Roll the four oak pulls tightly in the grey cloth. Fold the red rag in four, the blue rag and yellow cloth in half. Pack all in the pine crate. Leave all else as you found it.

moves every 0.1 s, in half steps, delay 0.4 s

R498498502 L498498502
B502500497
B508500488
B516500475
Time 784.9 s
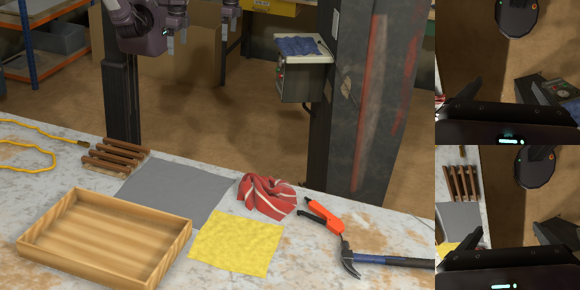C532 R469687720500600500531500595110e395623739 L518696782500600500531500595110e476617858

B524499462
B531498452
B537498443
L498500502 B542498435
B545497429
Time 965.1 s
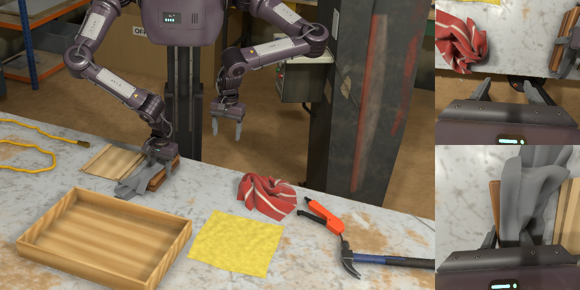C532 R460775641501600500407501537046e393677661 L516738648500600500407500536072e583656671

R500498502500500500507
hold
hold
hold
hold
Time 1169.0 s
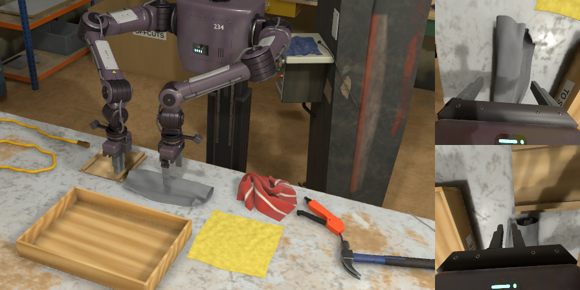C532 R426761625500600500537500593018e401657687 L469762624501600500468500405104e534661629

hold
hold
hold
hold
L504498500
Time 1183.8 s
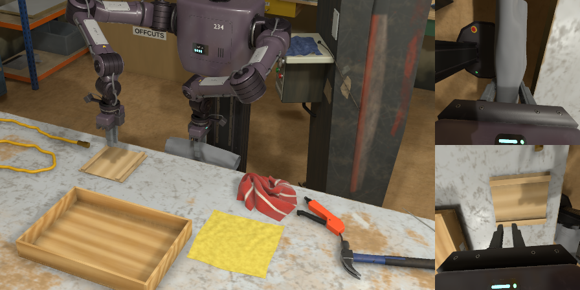C532 R417748648500600500537500593018e387649708 L493779686501600500463500407044e531679632

hold
hold
hold
hold
hold
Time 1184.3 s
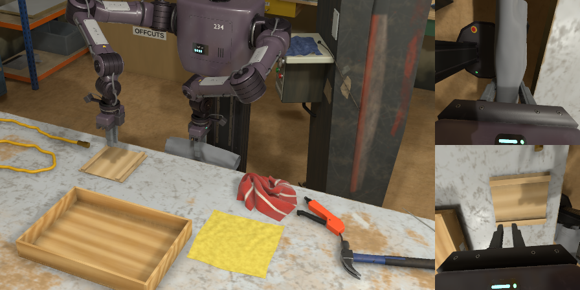C532 R417748648500600500537500593018e387649708 L493779686501600500463500407044e531679632

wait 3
L499498494
L494498487
L494498483
L496498482
L497494488
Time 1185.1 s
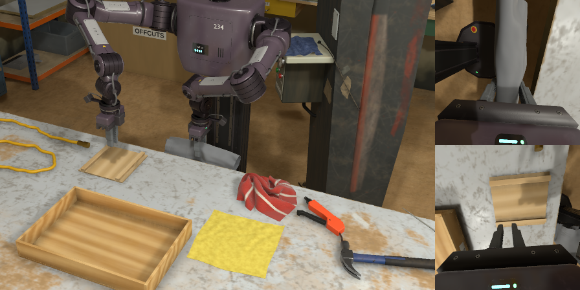C532 R417748648500600500537500593018e387649708 L492779686501600500463500407044e531679632

L500488496
L502484498
L502484498
L499488494
L497492490
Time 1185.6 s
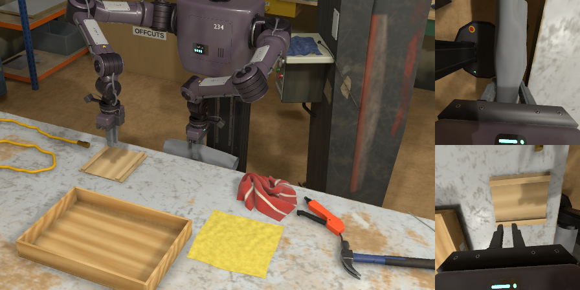C532 R417748647500600500537500593018e387649708 L491778682501600500463501407044e533678631

L496494486
L497494488
L497490488
L497486488
L496488484
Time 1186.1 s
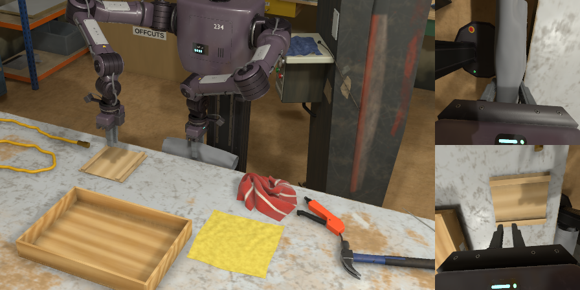C532 R417748648500600500537500593018e387649708 L490776680501600500463500407044e534676630

L494494481
L491498477
L491498473
L488498465
L483502456e502486498
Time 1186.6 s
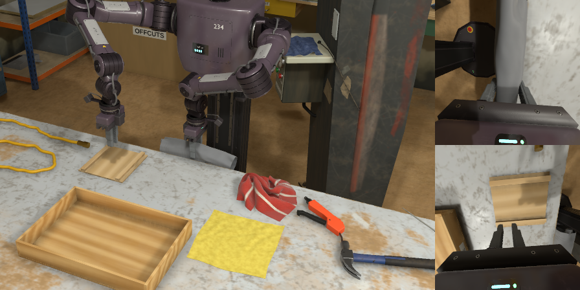C532 R417748648500600500537500593018e387649708 L488774676501600501463501407044e536674629

L480506450490498503507
L477510440489498505507
L471514421487498508507
L462520402483496508507
R497504492 L503502508506502497497 B500500500
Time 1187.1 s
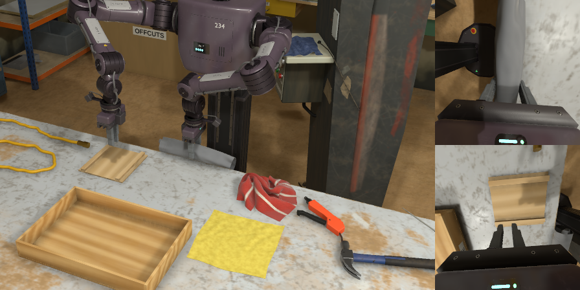C532 R418747649500600500536500593018e387649708 L488772674504600506462507408047e537671628

L511488527510504497497
hold
L507498507496500502500
L504498504498500500497
hold
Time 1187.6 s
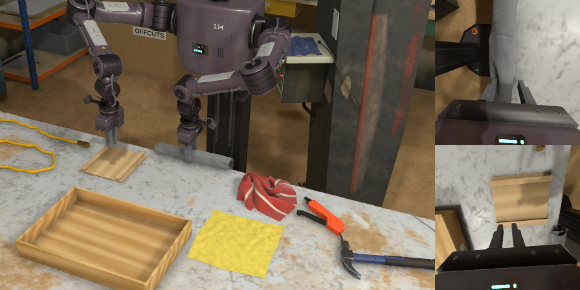C532 R417749646500600501537499593018e387649707 L485771670505599511462512408045e539670628

L500500498500500500497
L502500498500500500497
L502500502500500500497
L502500502498500500497
L502498502
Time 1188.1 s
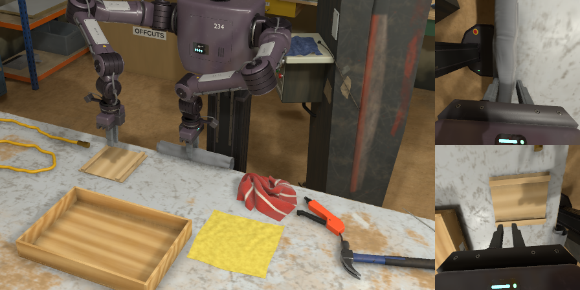C532 R418748648500600500537500593018e387649708 L486771671504599509461510408036e539671628

hold
hold
L502500500500498500497
hold
hold
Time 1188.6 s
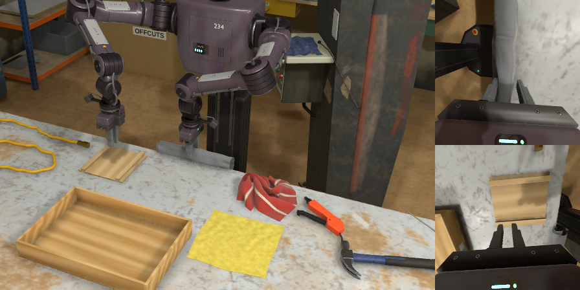C532 R418748648500600500537500593018e387649708 L486771671504600509461510408040e538671628

hold
L502500502500500502497
hold
L502498500500502500497
L502498500
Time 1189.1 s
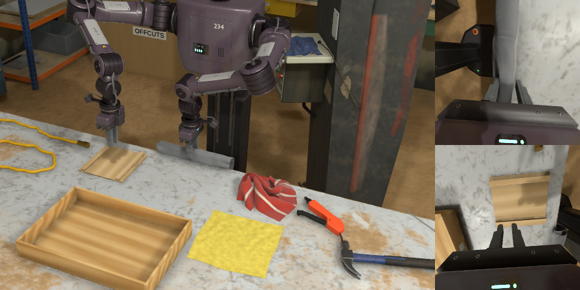C532 R418748648500600500537500593018e387649708 L486771671504600509462510408034e538671628

L502500500500500500497
hold
L502500502500500500497
hold
L502500500500500500497
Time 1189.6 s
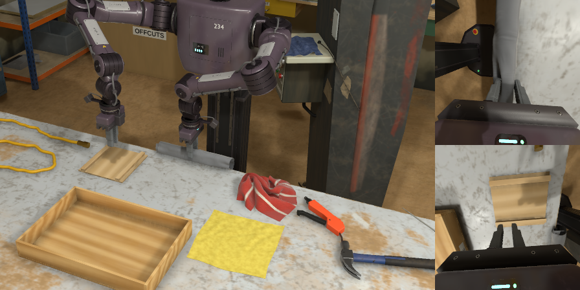C532 R418748648500600500537500593018e387649708 L486771671504600509461510408027e539671628

hold
hold
hold
hold
hold
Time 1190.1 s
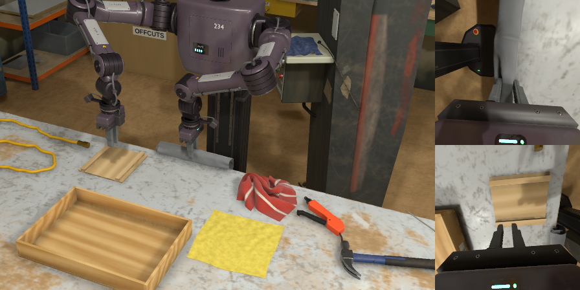C532 R418748648500600500537500593018e387649708 L486771671505599509461510408024e539671628

hold
L502494502498500502497
L502488502
L502484502
L502484502500500500500
L502490502500500500497
L502494502
hold
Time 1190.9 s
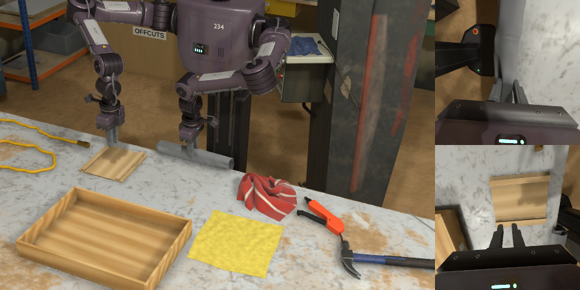C532 R418748648500600500537500593018e387649708 L486769671504600509462510408023e539670628

hold
hold
hold
L502490504
L505480506
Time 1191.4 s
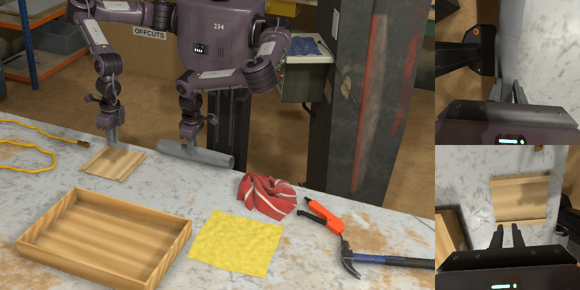C532 R418748648500600500537500593018e387649708 L486768671504600509462510408023e539669628

L505476506
L505478506
L502476502494498503500
L500474500491498505500e494474501
L500476500489498505500e488470501
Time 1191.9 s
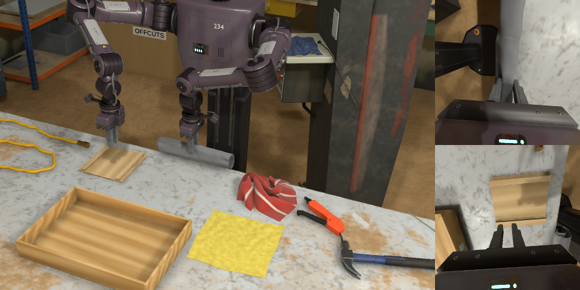C532 R418748648500600500537500593018e387649708 L487765672504600509462510408023e540668627

L502478498488498503500e488472503
L502484498492498503500e492480503
hold
L502498502
hold
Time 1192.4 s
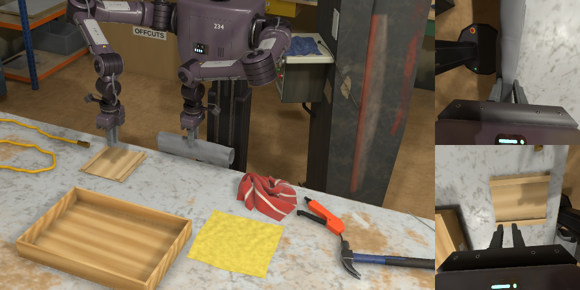C532 R418748648500600500537500593018e387649708 L486759672501600502463502407023e538663628

hold
hold
hold
L502498500
L499496490
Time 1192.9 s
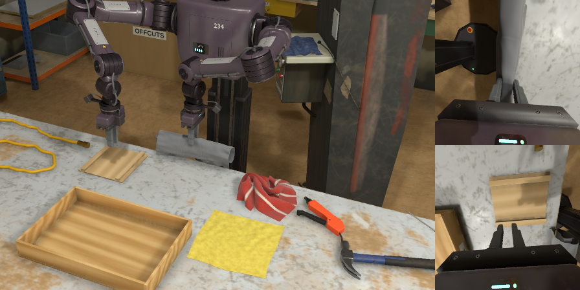C532 R418748648500600500537500593018e387649708 L486758671500600500463500407023e537661628

L494496479
L491494473
L491494473
L491494473
L491494471
L488496465
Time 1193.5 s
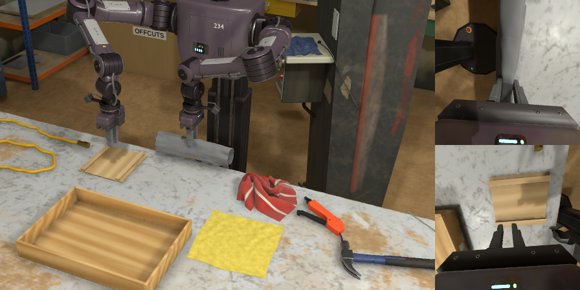C532 R418748648500600500537500593018e387649708 L485758668500600500463500407023e538660628

L485498459
L485498455
L485498455
L485498455
L483496456e494490503
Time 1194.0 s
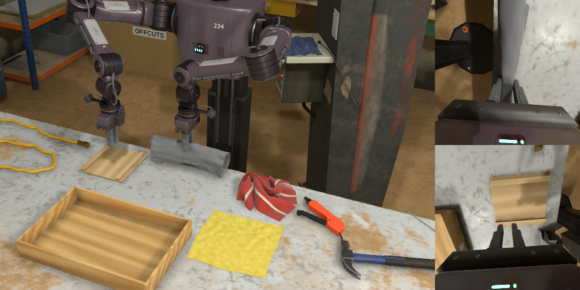C532 R418748648500600500537500593018e387649708 L481757658500600500463500407023e541659627

L483496456
L485496455
L485498455
L485498459
L491498475
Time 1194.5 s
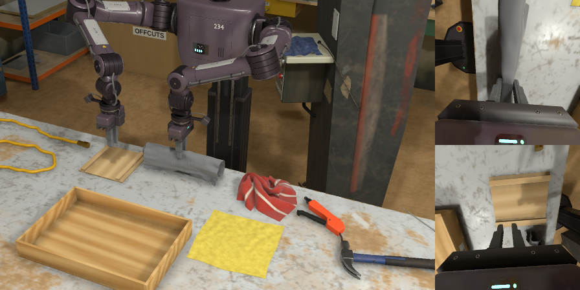C532 R418748648500600500537500593018e387649708 L476757645500600500463500407023e540657627

hold
hold
hold
hold
hold
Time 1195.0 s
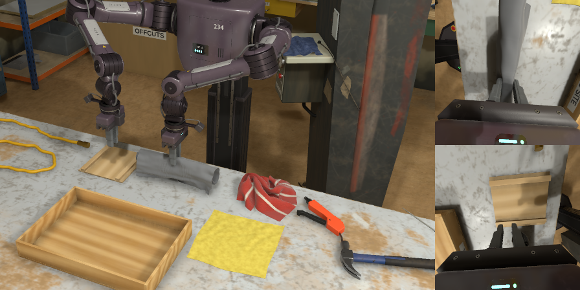C532 R417748648500600500537500593018e387649708 L472757637500600500463500407023e539657628

hold
R509512505494500487540
R515524510489500473540
R516528512488500467540
R515526510486500467540
R515526510486500469540
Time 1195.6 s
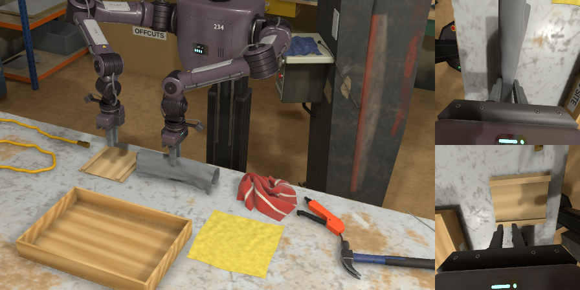C532 R418748647501600500536500593018e387649708 L472757637500600500463500407023e539657628

R517524510486500469540
R517524510486502467540e490524539
R515524510486502467540
R513524511486500469540
R514526513488500469531
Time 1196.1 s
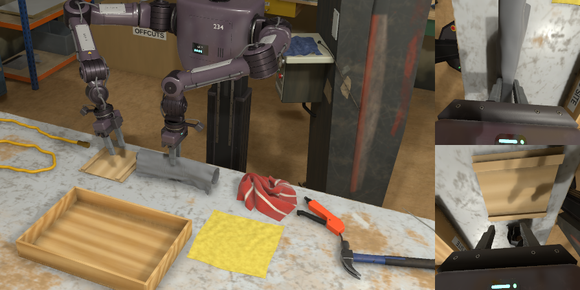C532 R422757651533593487536500593058e380660725 L472757637500600500463499407023e539657628

R513524511488500467500
R513520511488500469500
R509510507492500483500
hold
L504496502
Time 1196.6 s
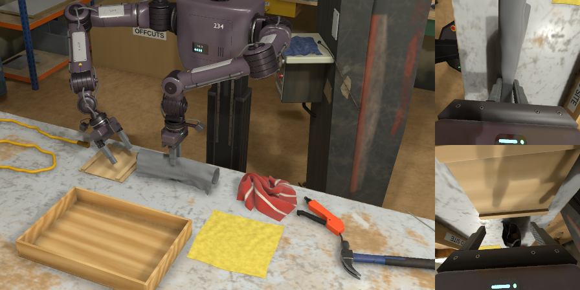C532 R425764653560577477537500593100e378666733 L472757637500600500463500407023e539657628

R504498502
hold
hold
R494500485 L494496481
R488504469 L485494461
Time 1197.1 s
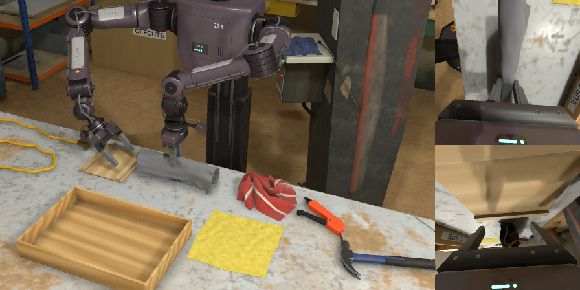C532 R426766654566571474537500593100e378668734 L472757637500600500463499407023e539657628

R487506461 L482494452
R488504463 L482496452
R488504465 L485494455
R490504467 L487496459
R494504481 L494508481
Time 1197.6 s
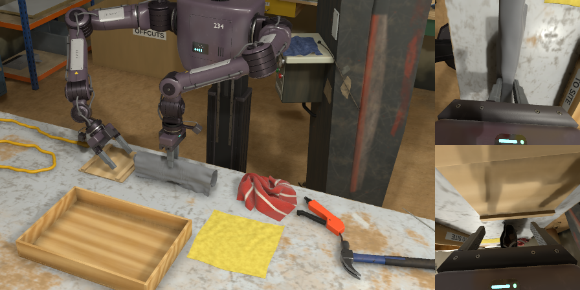C532 R424767648566571474537500593100e379670729 L469757630500600500463500407023e537657628

R499504494 L502522504
R502504502 L510522515
L510516517
L508508513
hold
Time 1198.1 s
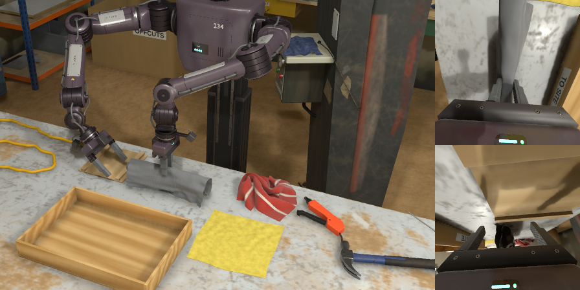C532 R421769641566571474537500593100e381671723 L466759622500600500463500407023e534659629

hold
hold
hold
L502502498
L502506496
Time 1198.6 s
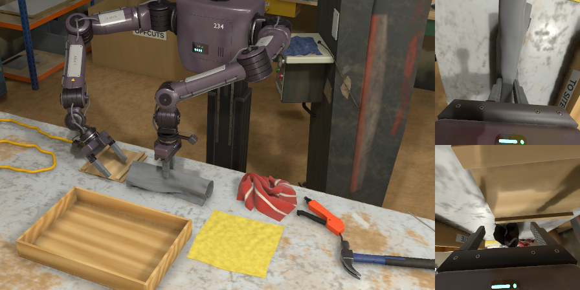C532 R421769641566571474537500593100e381671723 L467762624500600500463499407023e535661629

L500506496e488498503
Re501498492 L500504496e484500504
L502502496
L502502498
R502498502
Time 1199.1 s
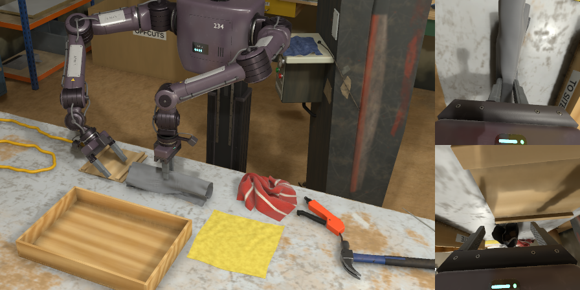C532 R421769641566571474537500593100e381671723 L467763623500600500463499407023e534661629

L502500502
hold
hold
hold
hold
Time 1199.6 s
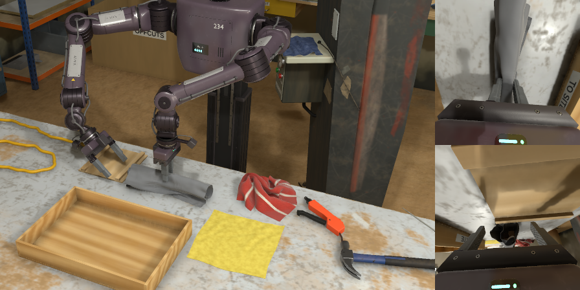C532 R421769641566571474537500593100e381671722 L467764622500600500463500407023e533661629

L502500498
L500504496
L500506496
L502506496
L501506494
L499506494
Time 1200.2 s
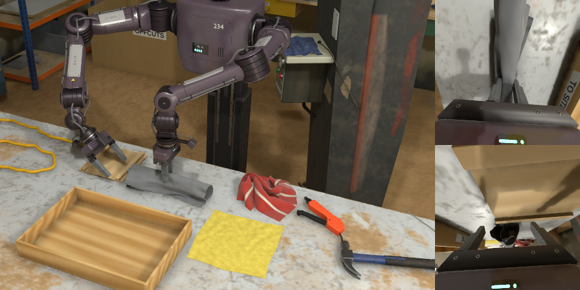C532 R421769641566571474537500593100e381671722 L467765622500600499463499407023e533661629

L502504496
hold
L504504502
hold
hold
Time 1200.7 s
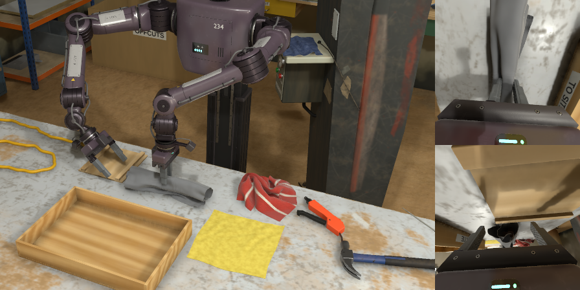C532 R421769641566571474537500593100e381671722 L466766620500600499463499407023e532662630

hold
hold
hold
hold
L505500506
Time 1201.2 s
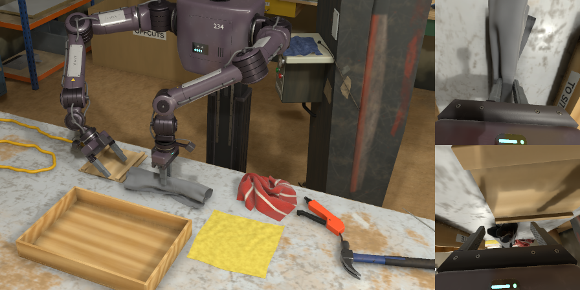C532 R421769641566571474537500593100e381671722 L466766620500600499463499407023e532663630

L505498507
L505496507
L505496507502500500500
L504498504511500495500
L504502502521500492500
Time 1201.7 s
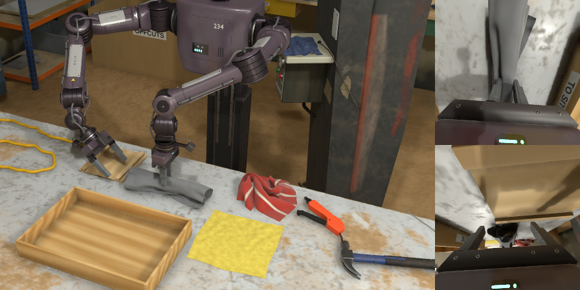C532 R421769641566571474537500593100e381671722 L466766620500600499463499407023e532663630

L502502502525500491500
L502502500525500489500
L504502502525500489500
L502500502523500491500
hold
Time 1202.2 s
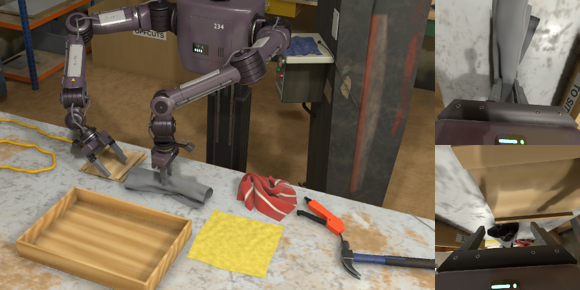C532 R421769641566571474537500593100e381671722 L466766621504599510464511408023e527664632

L502498504504500500500
hold
hold
hold
hold
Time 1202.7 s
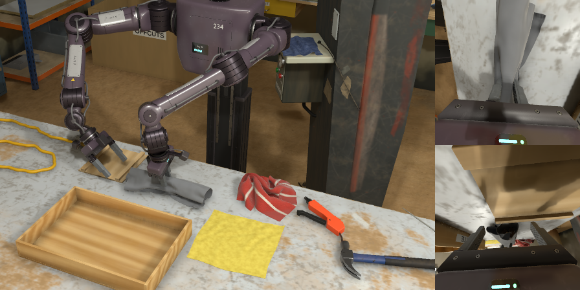C532 R421769641566571474537500593100e381671722 L466767621511595528465530411023e517669638

L504498504
hold
hold
L507500505504500498500
L507500505507500495500e465510528
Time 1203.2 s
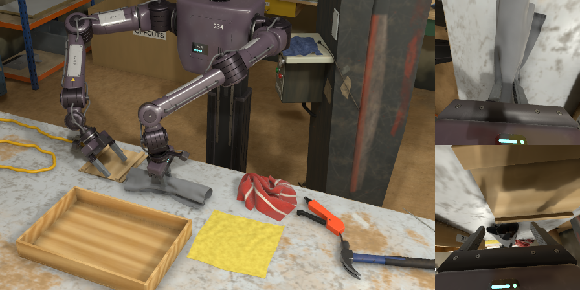C532 R421769641566571474537500593100e381671722 L466767621511595529465531412023e516669638

L506502503509500495500
L504500504510500497500
L505500506508498499500e471518526
L505498506508498497500e478508523
L507498505
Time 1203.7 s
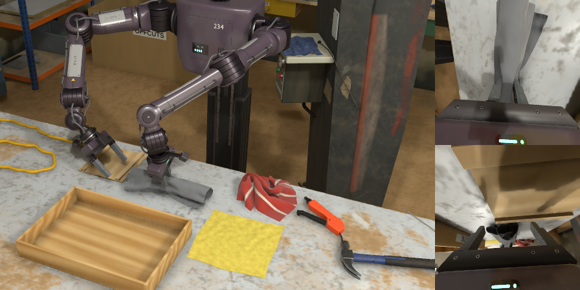C532 R421769641566571474537500593100e381671722 L466767621513594531466534412023e513669640

hold
hold
hold
hold
L505498506500500500505
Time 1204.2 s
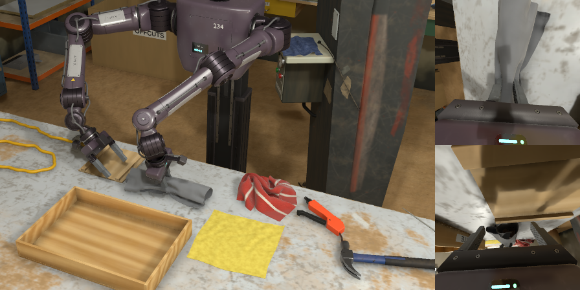C532 R421769641566571474537500593100e381671722 L466767621516591539467542415023e507672646

hold
hold
hold
hold
L506498503
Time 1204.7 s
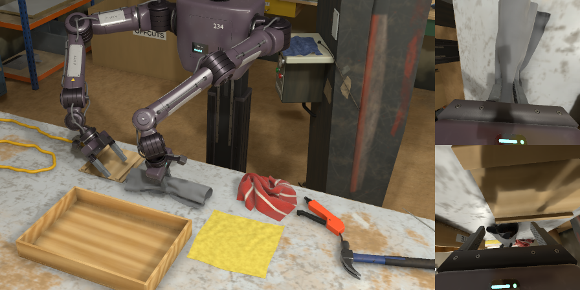C532 R421769641566571474537500593100e381671722 L466767621516591539467542415023e507672646

hold
hold
hold
hold
hold
hold
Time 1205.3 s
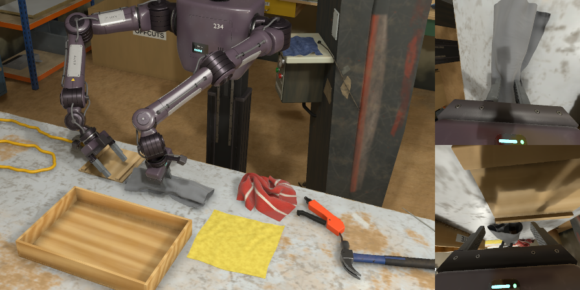C532 R421769641566571474537500593100e381671722 L466767621516591539467542415028e507672646

L507498505
hold
hold
hold
L506492503496500502500
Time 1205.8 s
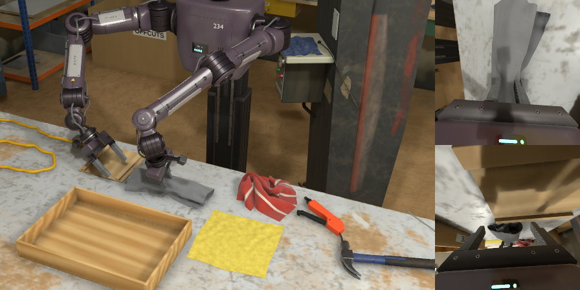C532 R421769641566571474537500593100e381671722 L466767621516591539467542415028e507672646

L506484501491500505500
L506478499489500505500
L508478501488500503500
L520482496483500506500
L531482490475500511500
L535480486473500513500e588466458
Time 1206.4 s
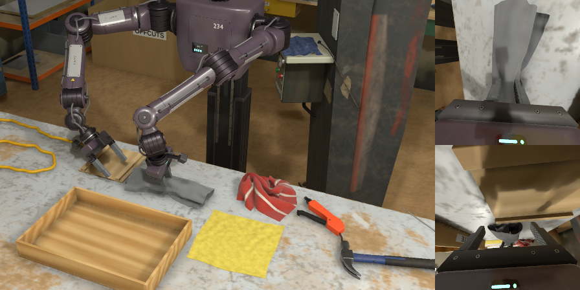C532 R421769641566571474537500593100e381671722 L466766621514592535467538414028e510670642

L535482486473502511500e573468469
L535482488471502511500e566480480
L535482486473500511500
L546490479485500506500
L557500473
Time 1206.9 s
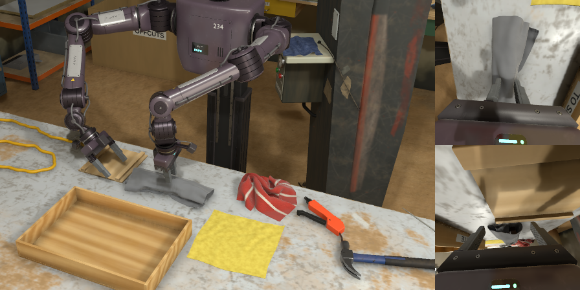C532 R421769641566571474537500593100e381671722 L471761618507598517465518408028e531660630

L563504469500500500500
L563504469
L563502471
L560502475
L536500484
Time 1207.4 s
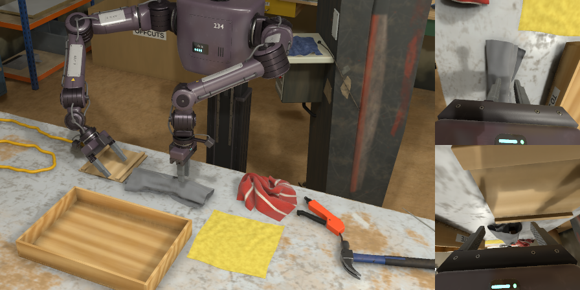C532 R421769641566571474537500593100e381671722 L484758612500600499463499407028e551656626

L514500496
hold
hold
hold
hold
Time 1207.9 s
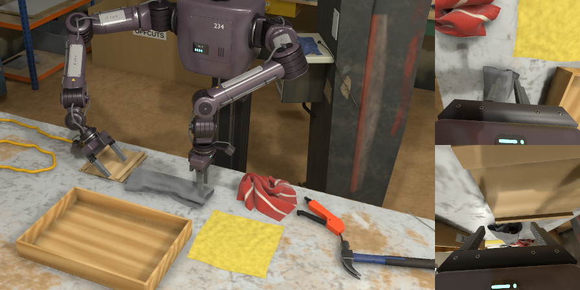C532 R422769641565571474537500593100e381671722 L497759605500600499463499407028e561656625

L502500500
L500500498
hold
hold
hold
R506488495503500508460 L498500500500484500493
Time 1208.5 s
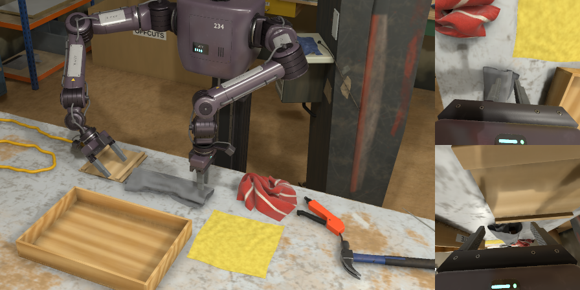C532 R421769641566571474537500593100e381671722 L497759605500600499463499407028e560656625

R507476487506500517460 L494504499500468500500
R508470485508500521460 L494504497500462500500e484510500
R508472485509500523500 L494504497500462500500
R506472485508500521500 L492502497498462500500
R506474485508500521460e512470462 L492502497498462502500
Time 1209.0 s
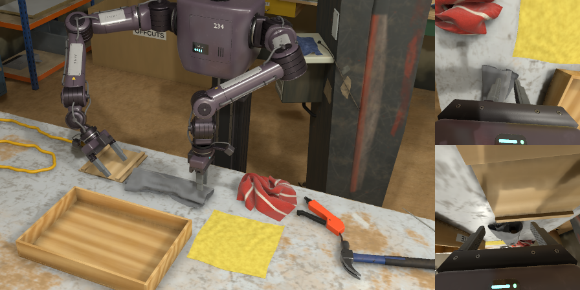C532 R422768640563574475537500593100e381670722 L496759604500600499471499404028e560656625

R510488485508498521460 L494506499500464502500
R516498482506498519466 L496506498500466500500
R518506482506498517500 L496506500500468500500
R516504480506496519500 L494504499500468500500
R514504482506496519500 L494506499500466500500
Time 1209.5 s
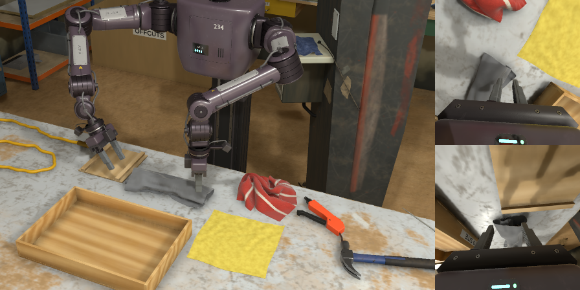C532 R423761636546587482537500593060e382663716 L493761603500600499507499400021e557659625

R516504482506496519500 L496506500500466500500
R516506482506498519500 L496504500500468500500
R516504482506498517500 L496504500500468500500
R514504484506496517500 L494506501498466500500
R514504482506496519500 L494506499498468500500
